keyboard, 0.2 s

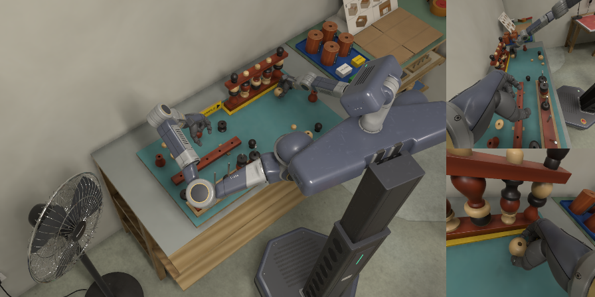R 286 1607 1465, -41 91 -3, -6 0 100, 26, tips 15 17 124, 15 74 125, 6 43 71, -10 41 63, -21 39 57. L -60 1319 974, 35 91 -21, -52 1 -85, 32, tips 15 -14 125, 15 -79 126, 6 -44 74, -10 -40 66, -22 -39 60. Base. Camera 1650, 1 82 57, 100 -1 0

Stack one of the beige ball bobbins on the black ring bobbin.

R> a4 r20 s12 q2 x15 middle 0 0 -1 ring 0 0 -1 little 0 -1 -1 L> x1
